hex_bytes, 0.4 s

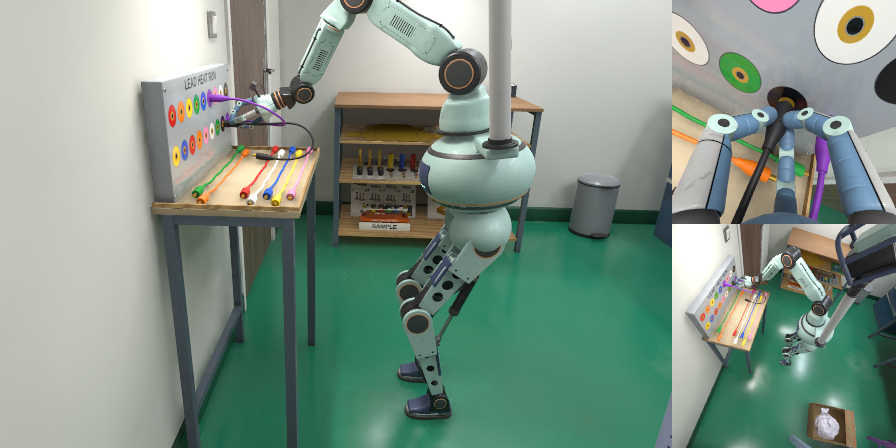R -336 300 1722, -91 41 -6, -6 1 100, 12, tips 0 -17 146, 7 3 142, -12 11 146. Base. Camera 1245, 1 36 93, 100 -1 0

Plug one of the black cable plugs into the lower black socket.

83180E8A7800800800EA18008008008127FF809800800800800800800
